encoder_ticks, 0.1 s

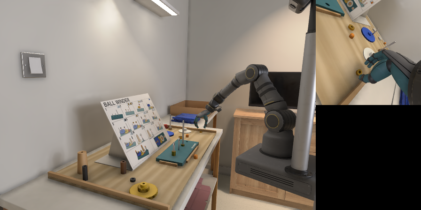R joints 20 28 0 99 49 45 -95, 527 -61 49, 0 0 -100, 75 66 0, 31, tips 13 17 105, 20 61 105, 6 61 105. Torso joints 440. Base. Camera -215 1056 391, 71 -69 -15, -70 -72 1
2270,2364,2047,3176,2605,2556,972,31,13,17,105,20,61,105,6,61,105,440,0,0,2048

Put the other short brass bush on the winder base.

2273,2372,2051,3183,2613,2545,958,32,13,17,105,20,61,105,6,61,105,440,0,0,2048
